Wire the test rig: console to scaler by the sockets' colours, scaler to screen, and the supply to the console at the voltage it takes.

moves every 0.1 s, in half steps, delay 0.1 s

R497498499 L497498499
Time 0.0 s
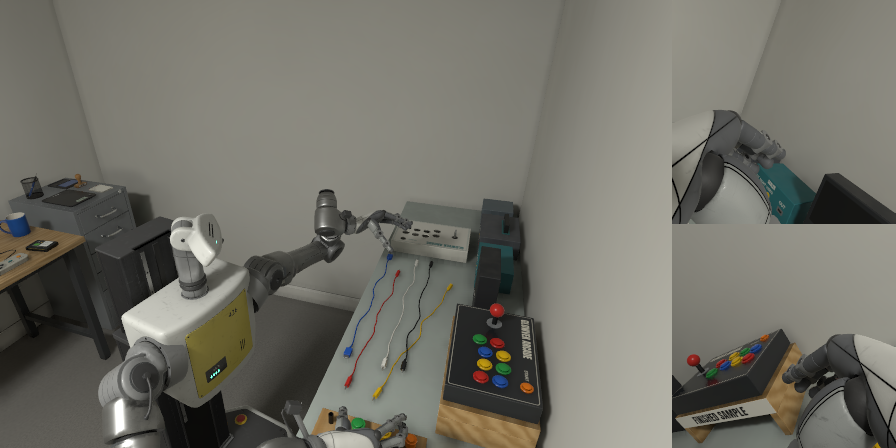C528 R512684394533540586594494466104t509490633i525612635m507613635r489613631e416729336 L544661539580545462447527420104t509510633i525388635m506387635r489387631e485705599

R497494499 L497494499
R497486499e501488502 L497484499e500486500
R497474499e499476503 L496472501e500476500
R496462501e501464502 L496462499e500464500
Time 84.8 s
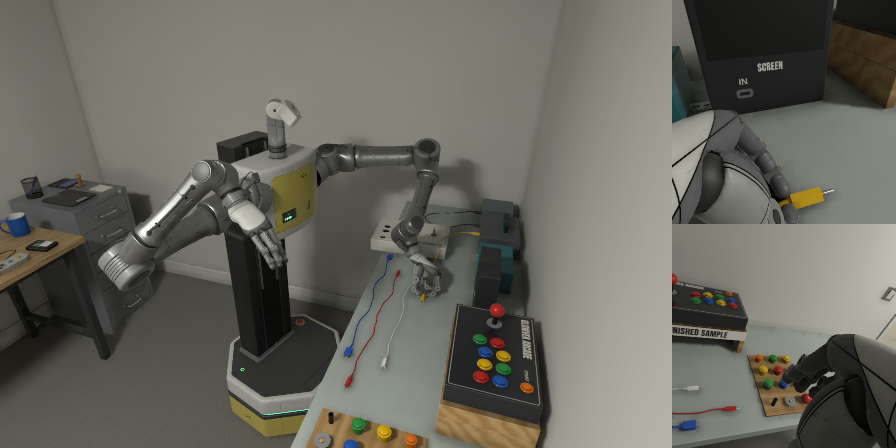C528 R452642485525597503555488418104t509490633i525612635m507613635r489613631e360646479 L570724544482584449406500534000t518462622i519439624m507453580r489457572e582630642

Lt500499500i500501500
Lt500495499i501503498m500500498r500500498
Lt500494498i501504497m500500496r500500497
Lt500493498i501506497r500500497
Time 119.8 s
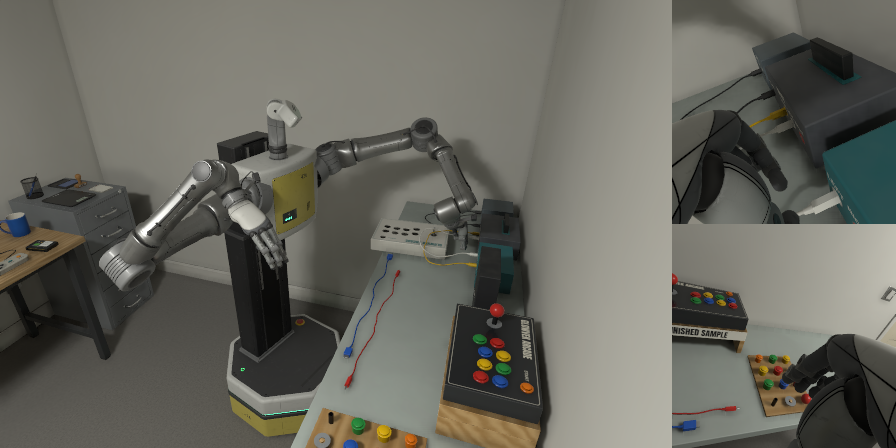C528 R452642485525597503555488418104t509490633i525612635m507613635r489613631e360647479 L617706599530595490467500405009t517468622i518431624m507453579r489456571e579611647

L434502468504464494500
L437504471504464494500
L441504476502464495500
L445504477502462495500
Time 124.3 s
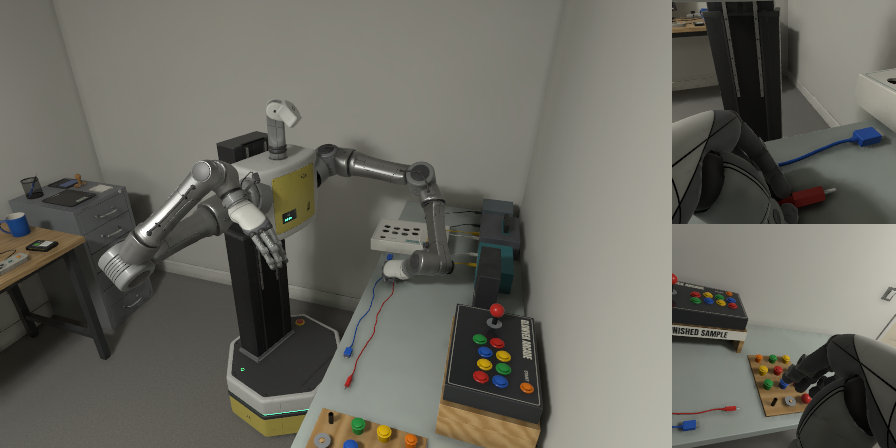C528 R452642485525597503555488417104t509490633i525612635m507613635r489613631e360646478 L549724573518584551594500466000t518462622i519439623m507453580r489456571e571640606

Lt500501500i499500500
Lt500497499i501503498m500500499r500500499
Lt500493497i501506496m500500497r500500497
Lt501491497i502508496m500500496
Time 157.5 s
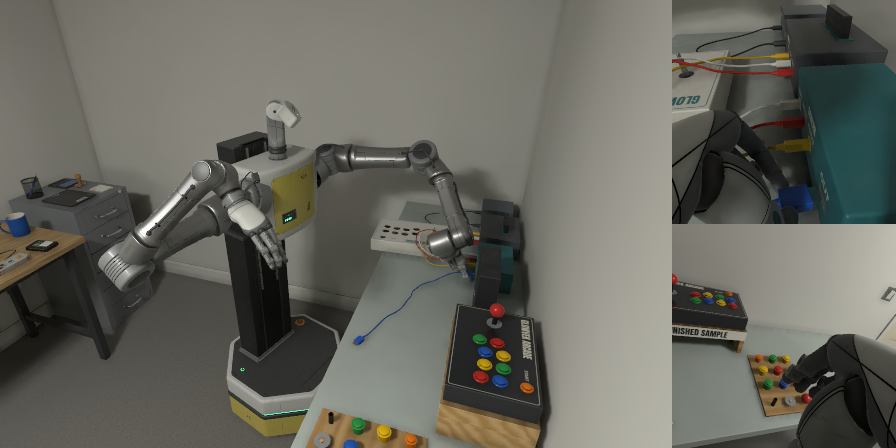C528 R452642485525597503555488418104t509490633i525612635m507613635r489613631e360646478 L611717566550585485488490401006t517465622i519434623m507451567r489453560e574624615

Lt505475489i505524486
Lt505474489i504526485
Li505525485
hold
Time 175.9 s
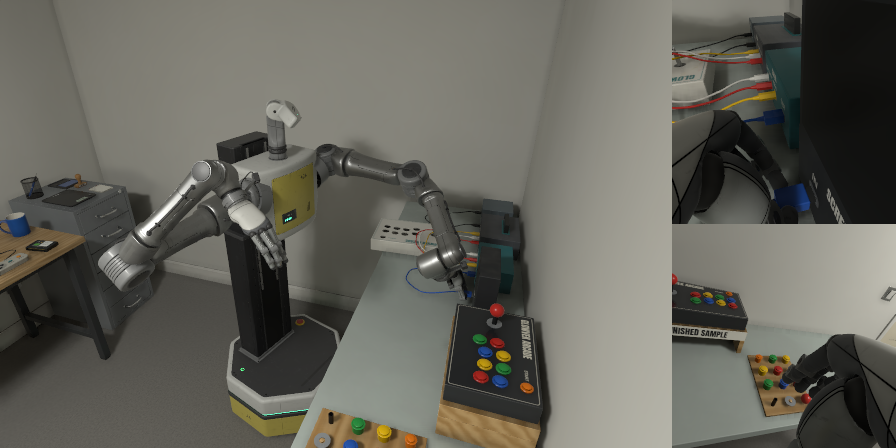C528 R452642485525597503555488418104t509490633i525612635m507613635r489613631e360646478 L602716535550585484473497404005t517464621i519434623m507451568r489454560e562634592

Lt503475489i504525486
Lt503475489
L507498502t504475489
L513498500t503475488
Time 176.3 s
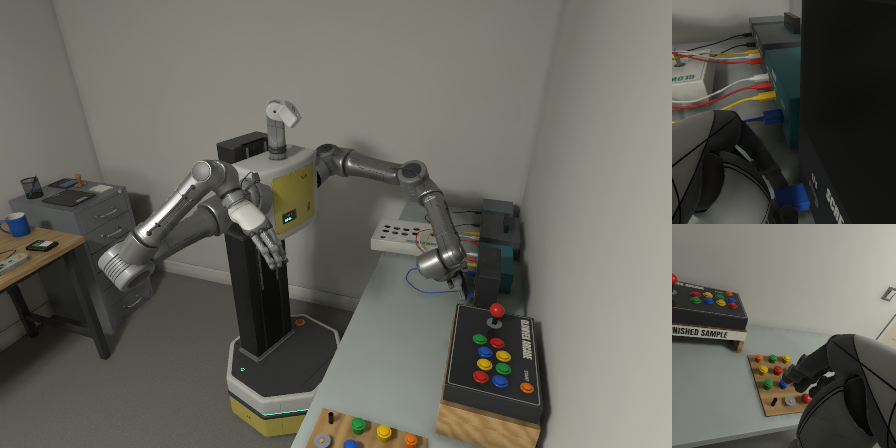C528 R452642485525597503555488418104t509490633i525612635m507613635r489613631e360646478 L602716535550585484473497404005t517464621i518434623m507451568r489454560e562634592

L516498498t503475488
L518500498t503475489
L520500497t503475489
L520502497500500500500t502475489i505525485
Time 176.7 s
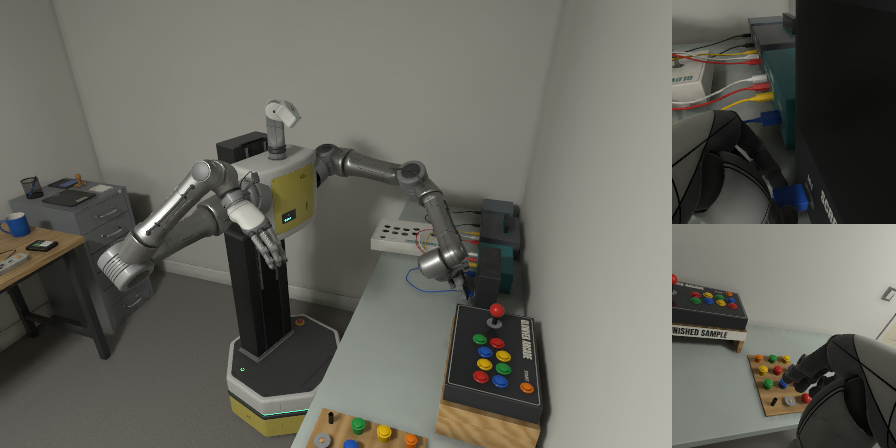C528 R452642485525597503555488418104t509490633i525612635m507613635r489613631e360646478 L603716535550585484473497404005t517464621i518434623m507451568r489454560e562635592

L516502498t502475489
Lt502475490
Lt502475490
Lt502475490
Lt502477491i504523487
L510500499t502481493i504520490
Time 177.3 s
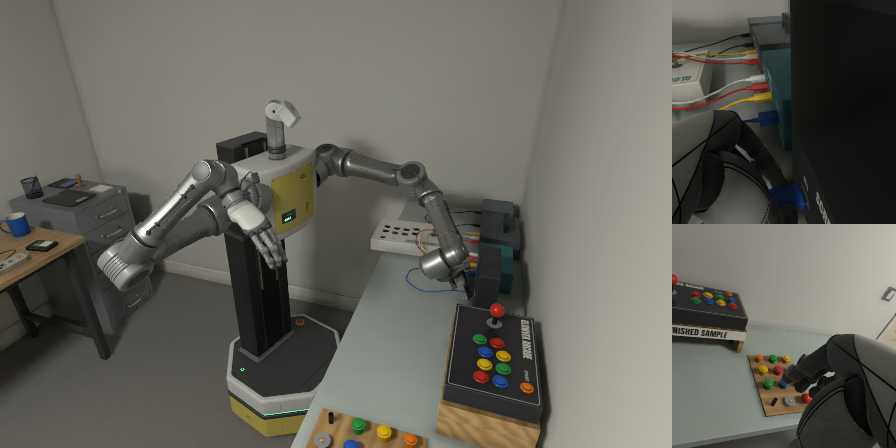C528 R452642485525597503555488418104t509490633i525612635m507613635r489613631e360646478 L604716535549585484474497404005t517464621i519434623m507451568r489454560e562636592

L504498501t501486495i502515493
L503500501t500495498i501505498
L501500502t500500499i501500500
L499498503t500501500
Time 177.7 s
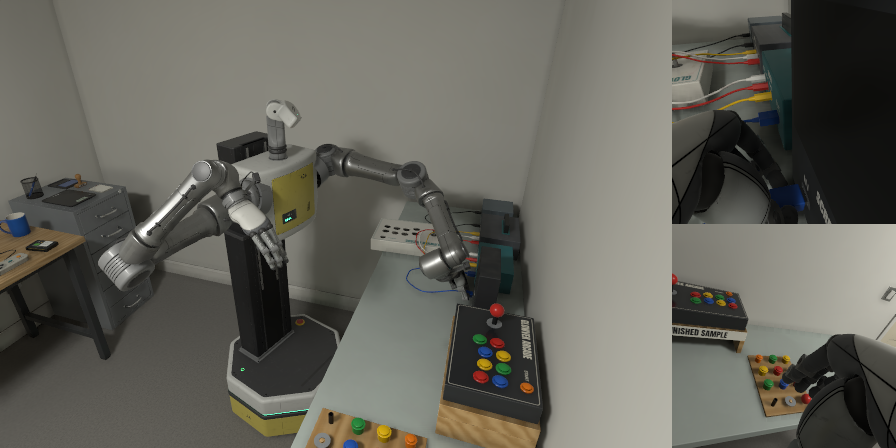C528 R452642485525597503555488418104t509490633i525612635m507613635r489613631e360646478 L604716535550585484473497404006t517464621i518433623m507451568r489454560e562635592

L499498504t500501500i501500500
L498496505t500501500i499500500
L495496504t499503500i499498500
L489496506500502500500t499505500i499496500
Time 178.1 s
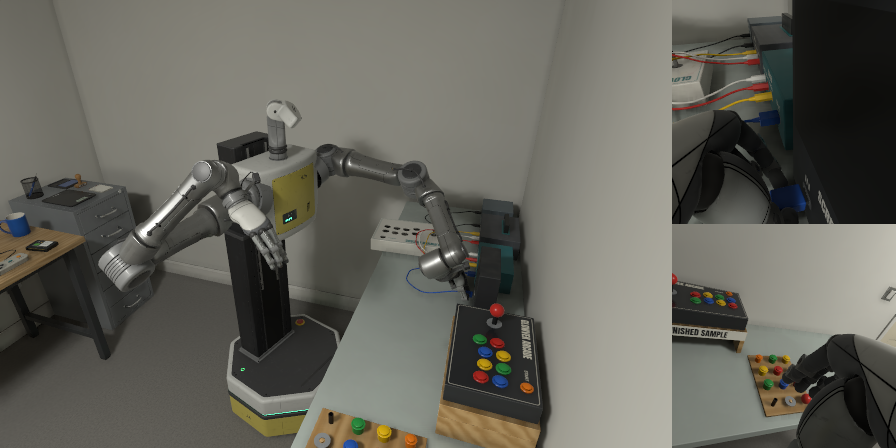C528 R452642484525597503555489417104t509490633i525612635m507613635r489613631e360646478 L603716535550585484473498404009t517466621i518431623m507451568r489454560e562635592

L486496507501504497500
L484498510i500497500m500501505r500502504
L484500510501502497500t500502501m500501506r500503507
L486498507501504496500m500500506r500502508
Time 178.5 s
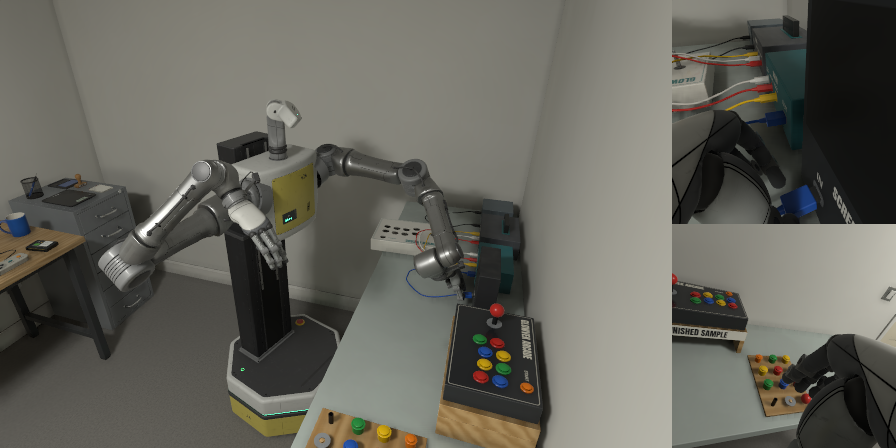C528 R452642485525597503555488417104t509490633i525612635m507613635r489613631e360646478 L600716536551585484471499404015t516471621i518427623m507452570r489455562e562633593

L486498507m500500506r500501506
Lm500501506r500500504
L498500505502500499500r500500503
Lt500499500i499501500m500501503
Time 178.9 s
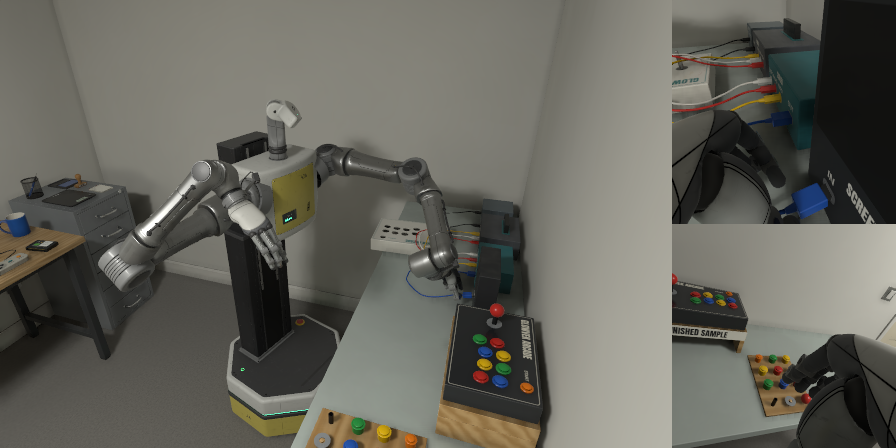C528 R452642485525597503555488418104t509490633i525612635m507613635r489613631e360646478 L598716537552584483470500405016t516472622i518427623m507453578r489456570e563632593

Lt501496501i500504501
hold
Lt501496500i501505500
L499498503t501495500i501506500
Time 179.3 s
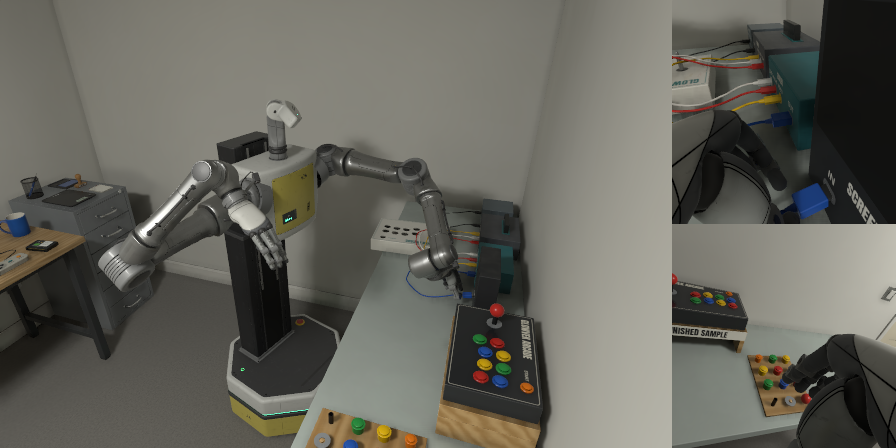C528 R452642485525597503555488418104t509490633i525612635m507613635r489613631e360646478 L598716537552584484470500405010t517468623i518430624m507454580r489456571e562632593

Lt501494500
Li500505500
Lt501495500i500505500
Lt501495500i501505500
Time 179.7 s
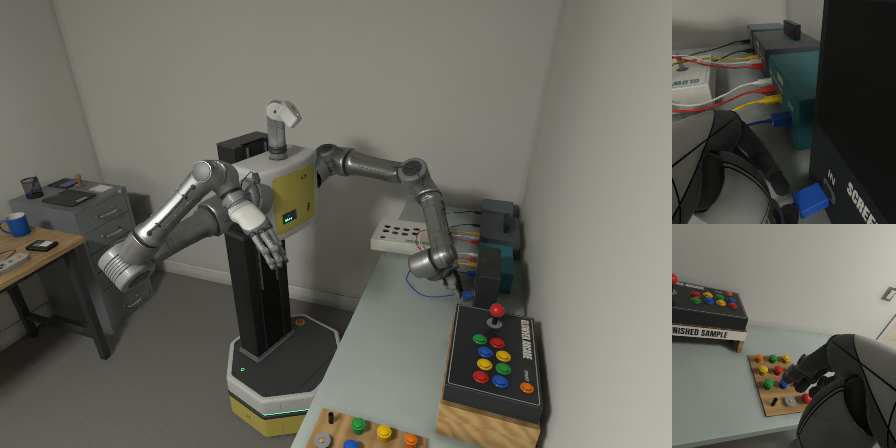C528 R452642485525597503555488418104t509490633i525612635m507613635r489613631e360646478 L598716537552584484470500405001t518462623i519436624m507454580r489456571e562632593

Lt501495500i501505500
Lt500499499i500501499
Lt501495497i501507496m500499499r500500499
Lt501490495i502511493m500500497r500500497
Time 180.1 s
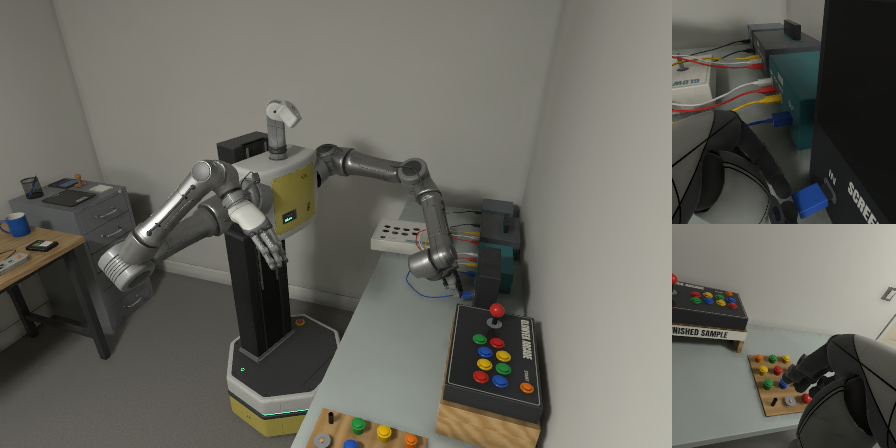C528 R452642485525597503555488417104t509490633i525612635m507613635r489613631e360646478 L598716537552584484470500405000t518460622i519439624m507453580r489456571e562632593

Lt501487495i502513493m500500496
Lt501489496i502509495r500500497
Lt500501502i500499503m499500503r500500503
Lt500499502i500501502r500500503
Lt499501501i499499501
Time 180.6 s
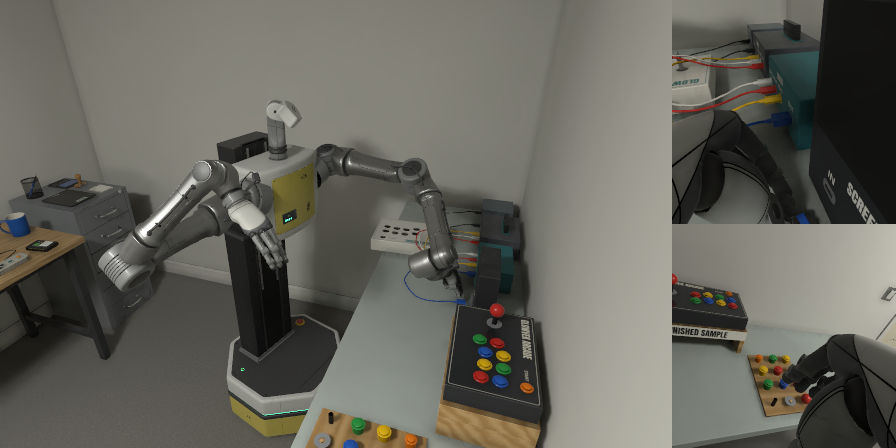C528 R452642485525597503555488418104t509490633i525612635m507613635r489613631e360646478 L598716537552584484470500405000t519455621i520443622m507453577r489456568e562632593

Lt501493497i501507496m500499499r500500499
L501498502t500496498i500504498m500500496r500500497
L504498501t500497499r500500497
L508500499m500500497r500500497
L508502499m500500497r500500497
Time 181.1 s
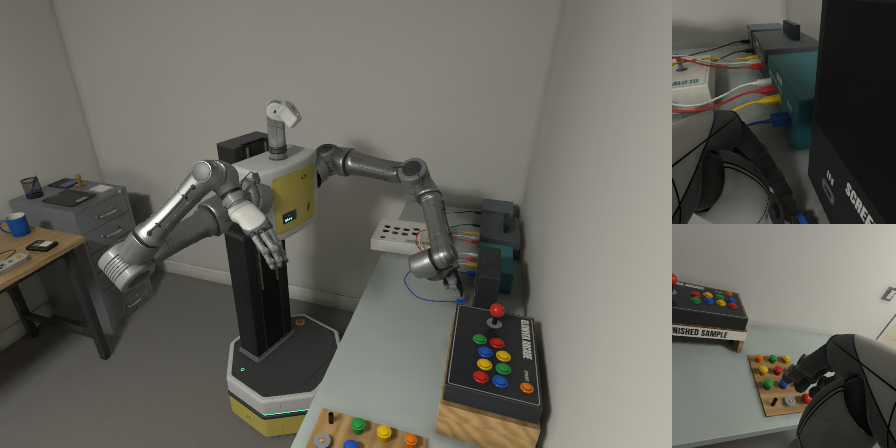C528 R452642485525597503555488418104t509490633i525612635m507613635r489613631e360646478 L599716537552584484470500405000t519456622i520443623m507453577r489456569e562633593

L508500499i501502499r500499498
L510500499r500499498
L510500499
Li500502499
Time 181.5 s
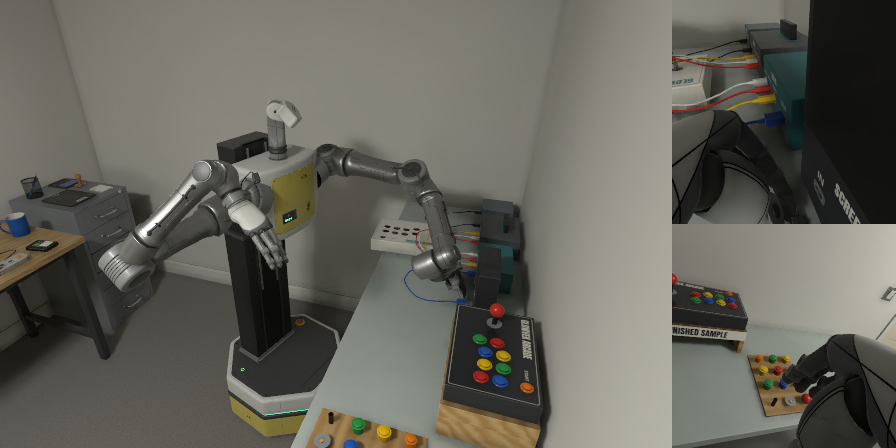C528 R452642485525597503555488417104t509490633i525612635m507613635r489613631e360646478 L601716536552584484470500405000t519456622i520443624m507453574r489456566e562634592

hold
Lt500498499
hold
hold
L489494506t500502500i500498500m500500501r500500502
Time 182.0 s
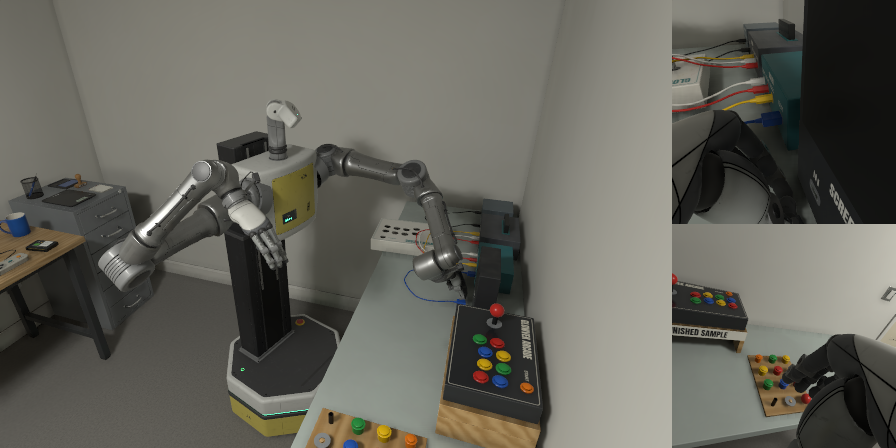C528 R452642485525597503555488418104t509490633i525612635m507613635r489613631e360646478 L602717535552584484470500405000t519456622i520443624m507453574r489455565e562634592

L478488510t499508500i499491500m500500502r500501504
L473488507500494500500t498512500i498487500r500501506
L473490501500490500500t498511500i498489500m500500502
L474492499500488500500m500500502
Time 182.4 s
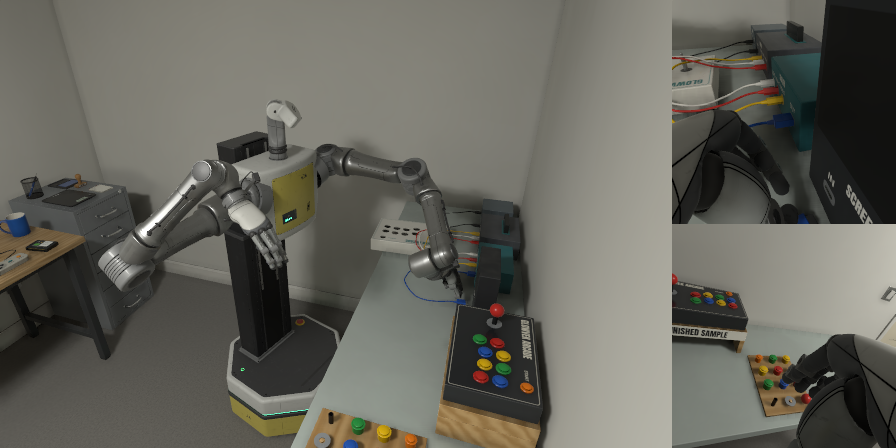C528 R452642485525597503555488418104t509490633i525612635m507613635r489613631e360646478 L598715536552584484471500404002t518463622i519435624m507453575r489456569e562632592

L476494498500488500500m500500502
L478494497500488500500m500500502
L480494497500488500500m500500502
L480494498500488500500t500499500m500500503
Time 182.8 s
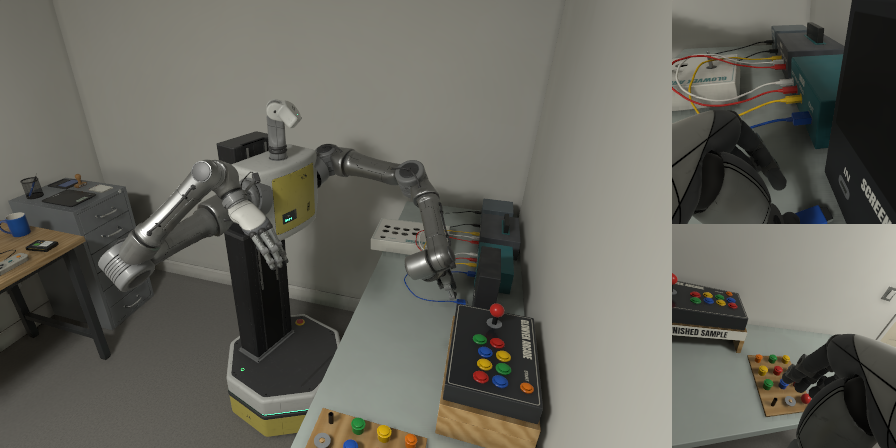C528 R452642485525597503555489417104t509490633i525612635m507613635r489613631e360646478 L592714535554584490481500402012t516469622i518429624m507453578r489456571e560633589

L483494500498490501500
L489496500498494501500
hold
hold
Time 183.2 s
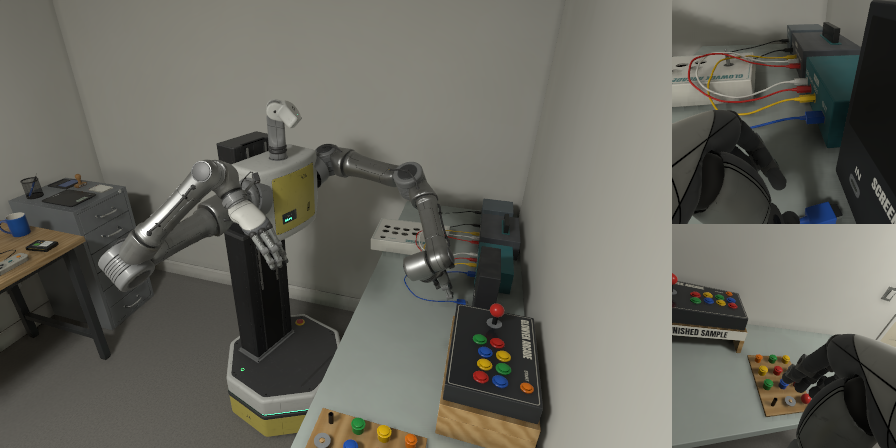C528 R452642485525597503555488417104t509490633i525612635m507613635r489613631e360646478 L589713535554584493487500401011t517468622i518429624m507454580r489456571e558634587

L499498504
L499500504
L505508502
L513520502
L517530500
L515534501500502500500
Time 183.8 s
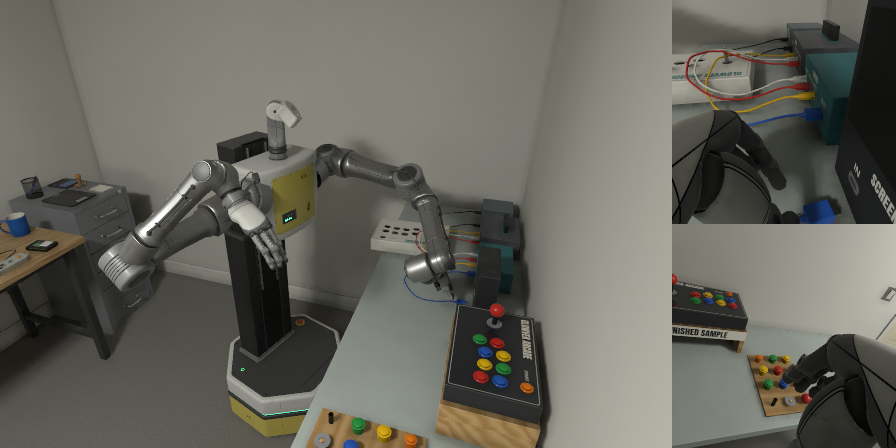C528 R452642485525597503555488418104t509490633i525612635m507613635r489613631e360646478 L591715535554584493487500401011t517468622i518429624m507454580r489456571e558636587

L511532502
L507526502
L503520503
L501516504
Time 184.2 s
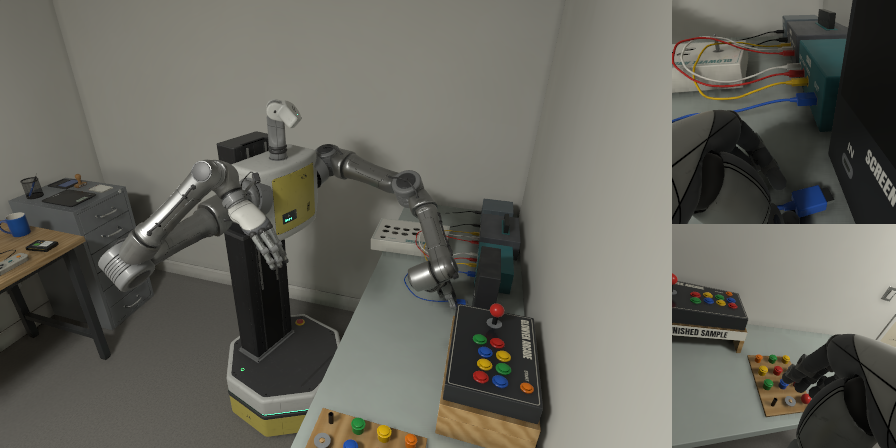C528 R452642485525597503555488417104t509490633i525612635m507613635r489613631e360646478 L594723534554584493486500401011t517468622i518429624m507454580r489456571e556641586

hold
L499506503
Lt500497500i500504499m500499499r500500499
Lt500493499i501507498m500500497r500500497
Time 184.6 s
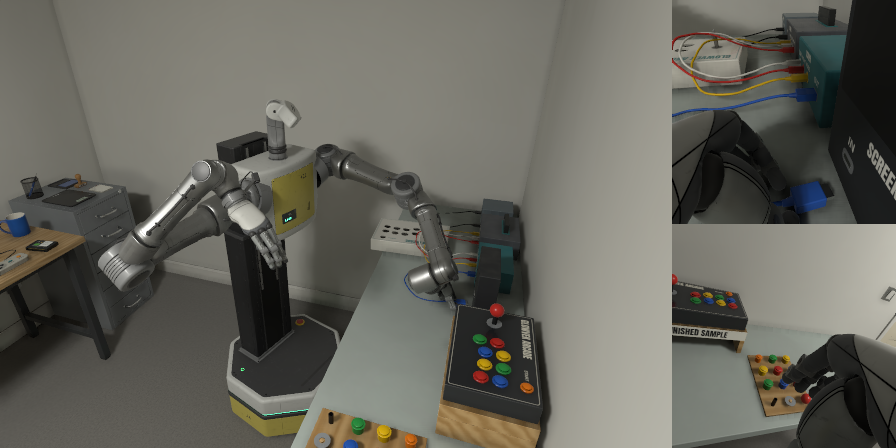C528 R452642485525597503555488418104t509490633i525612635m507613635r489613631e360646478 L594724535554584493487500401010t517468622i518429623m507453580r489456571e556643585

Lt500491498i501509497m500500496
Lt500492498i501508497r500500497
Lt500493499i501506499m500500497r500500497
Lt500495500i501504500m500500497r500500497
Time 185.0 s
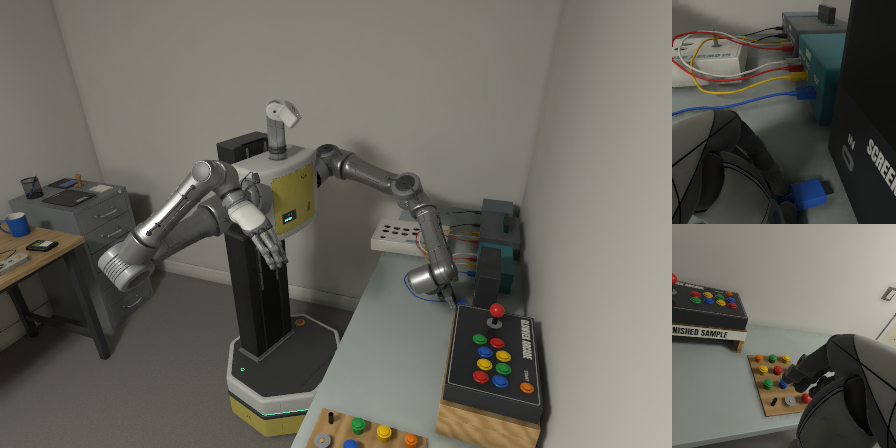C528 R452642484525597503555489417104t509490633i525612635m507613635r489613631e360646478 L594724534554584492486500401000t518460620i519438620m507453576r489456568e556643585

Lt500496500i501503500m500500497r500500497
Lt500497500i500502500m500500497r500499497
Lt499500501i499500501m500500497
L499498504t500499501i500501501m500499498r500499499
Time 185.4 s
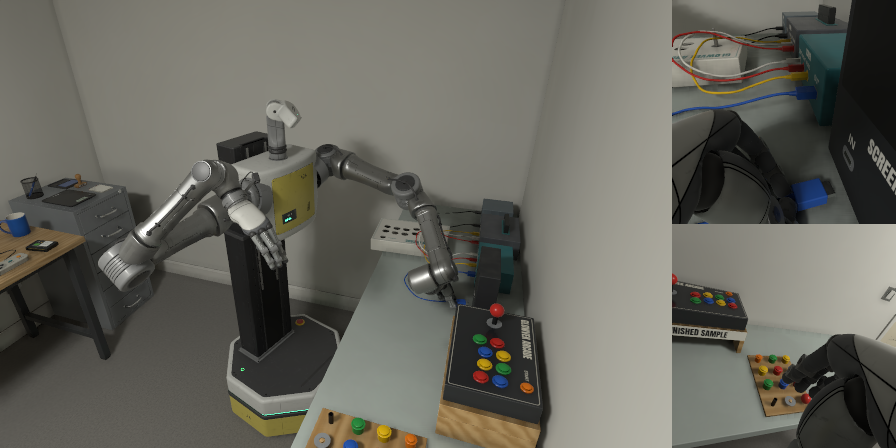C528 R452642485525597503555488418104t509490633i525612635m507613635r489613631e360646478 L594724534554584492486500401000t518458620i520440621m507453573r489456564e556643585

L501490504m500499500
L501484504t500498500i500502500m500499502r500500501
L499480504501502502500t500497499
L500480506501504504500m500499500
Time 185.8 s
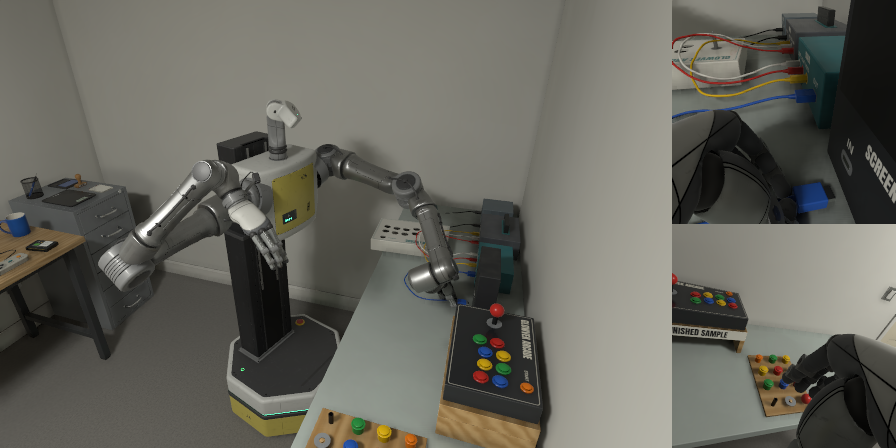C528 R452642485525597503555489418104t509490633i525612635m507613635r489613631e360646478 L594723535554584492486500401000t518458621i520440623m507452572r489455563e557642586

L503484508502506506500t500498500i500502499m500500499r500499499
L503490508503506508500t500498500
L503492508500506506500t500498500m500500499
L503492508500506506500i501503499
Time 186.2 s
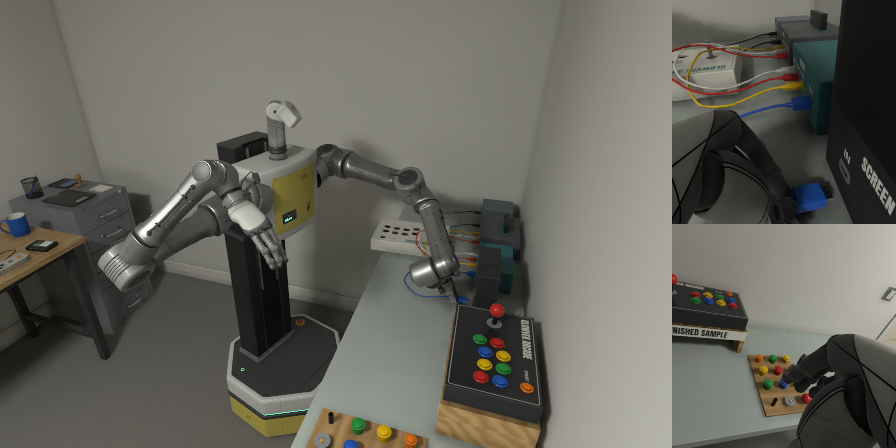C528 R452642485525597503555488418104t509490633i525612635m507613635r489613631e360646478 L594720536550586492482501402000t518457621i519440623m507452571r489454563e559639588

L503490508502506506500t500498499
L503490508502506506500
L503492508500506506500t500497499
L503492508500506506500
